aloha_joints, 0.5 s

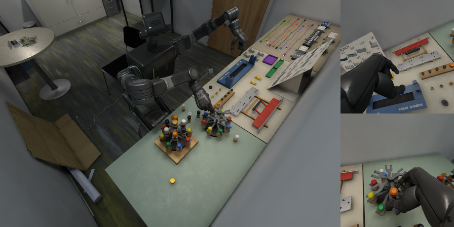R joints 126 18 -108 114 -115 80 -33, 509 5 173, 30 38 -87, 80 -61 2, 20, tips 15 23 124, 15 71 126, 7 44 70, -10 41 63, -21 39 58. L joints 122 89 -75 115 94 -89 39, 399 403 279, 3 -20 -98, -99 -15 0, 19, tips 15 -23 125, 15 -71 126, 6 -43 74, -10 -41 66, -21 -39 60. Torso joints 201. Base. Camera 788 -553 913, -46 40 -80, 71 70 -6
[2.127, 1.559, -1.302, 2.003, 1.636, -1.556, 0.687, 0.20, 0.015, -0.023, 0.125, 0.015, -0.071, 0.126, 0.006, -0.043, 0.074, -0.010, -0.041, 0.066, -0.021, -0.039, 0.060, 2.201, 0.320, -1.878, 1.995, -2.012, 1.404, -0.576, 0.21, 0.015, 0.023, 0.124, 0.015, 0.071, 0.126, 0.007, 0.044, 0.070, -0.010, 0.041, 0.063, -0.021, 0.039, 0.058, 0.201, 0.000, 0.000, 0.000]

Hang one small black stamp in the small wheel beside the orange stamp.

[2.127, 1.559, -1.302, 2.004, 1.636, -1.557, 0.688, 0.20, 0.015, -0.023, 0.124, 0.015, -0.071, 0.126, 0.006, -0.044, 0.074, -0.010, -0.041, 0.065, -0.021, -0.039, 0.060, 2.229, 0.345, -1.859, 2.031, -1.947, 1.443, -0.581, 0.21, 0.015, 0.022, 0.124, 0.015, 0.071, 0.126, 0.007, 0.044, 0.074, -0.010, 0.040, 0.066, -0.021, 0.039, 0.059, 0.201, 0.000, 0.000, 0.000]
